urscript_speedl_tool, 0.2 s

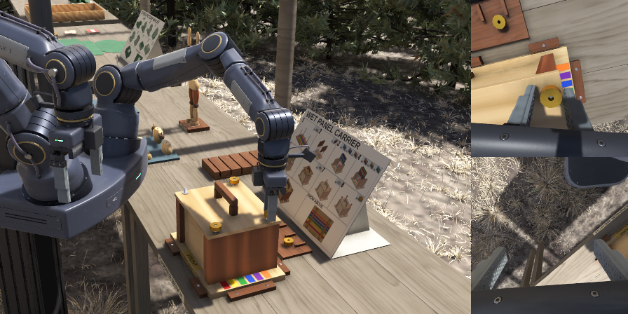R -280 488 961, 0 100 0, 27 0 96, 110. L 98 673 1187, 0 100 0, 12 0 -99, 34. Base. Camera 1629, 1 41 91, 100 -2 0

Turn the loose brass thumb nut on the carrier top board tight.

speedl(in_tool([0.000, 0.000, 0.000, 0.00, 0.00, 0.00]), a=5) # right
rq_move(0) # right
speedl(in_tool([0.001, 0.002, 0.001, 0.00, -0.01, -2.22]), a=5) # left
rq_move(161) # left
set_base([0.000, 0.000, 0.00])
